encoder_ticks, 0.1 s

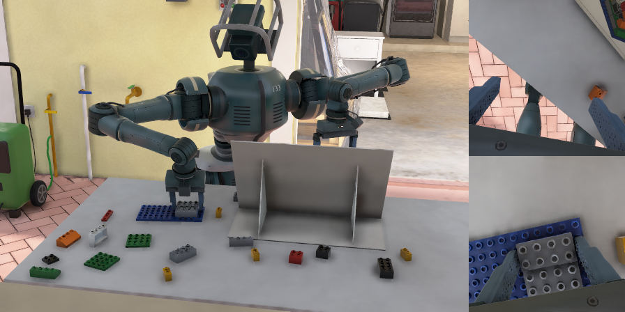R joints 95 73 -103 113 -73 92 -118, 329 -314 28, -34 14 -93, 39 92 0, 69. L joints 117 41 -104 115 -70 85 -109, 388 138 140, -1 -1 -100, 0 -100 1, 110. Torso joints 224. Base. Camera 1867 -756 737, -88 34 -33, 36 93 1
3132,2877,872,3334,1221,3095,706,69,3379,2510,861,3355,1255,3014,806,110,224,0,0,2048

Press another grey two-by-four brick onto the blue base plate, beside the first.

3132,2877,872,3334,1221,3095,706,78,3378,2510,861,3355,1255,3014,806,110,224,0,0,2048
